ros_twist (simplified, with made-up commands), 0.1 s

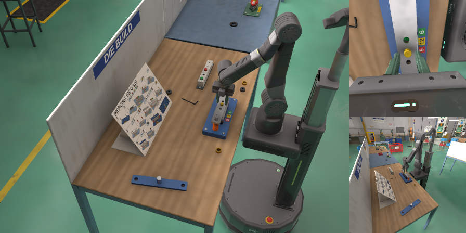R 323 18 129, 0 0 -100, -100 0 0, 34. Base. Camera 82 1444 1493, 24 -65 -72, -95 -32 -2

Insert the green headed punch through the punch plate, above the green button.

twist: {linear: {x: 0.097, y: -0.133, z: 0.033}, angular: {x: 0.00, y: 0.00, z: 0.00}}
gripper: {position: 0.036}
cmd_vel: {linear: {x: 0.000, y: 0.000}, angular: {z: 0.00}}
